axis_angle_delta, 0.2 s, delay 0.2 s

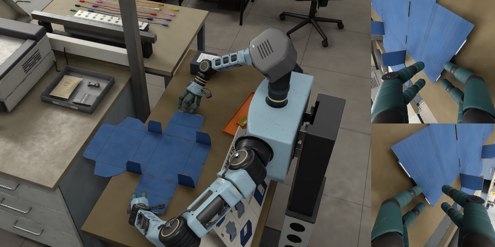R 520 -327 36, 27 63 -72, 29 66 69, 33, tips 18 -26 131, 19 23 131, -19 23 131, -19 -23 131. L 477 227 35, 37 -58 -72, -38 61 -69, 34, tips 18 27 132, 19 -23 131, -19 -22 131, -19 23 131. Base. Camera -106 1017 1491, 29 -62 -72, -92 -39 -4

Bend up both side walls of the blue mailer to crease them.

right position: 0.0 0.3 1.0; rotation: 0.94 -0.33 0.02 1.3; gripper: 1.8; thumb: 0.1 0.8 -0.1; index: 0.0 0.0 0.0; middle: 0.0 0.0 0.0; ring: 0.0 -0.1 0.0
left position: 0.1 -0.3 1.1; rotation: -0.87 -0.49 -0.03 1.4; gripper: 1.7; thumb: 0.1 -0.8 -0.1; index: 0.0 0.0 0.0; middle: 0.0 0.0 0.0; ring: 0.0 0.1 0.0
base: 0.0 0.0 0.0
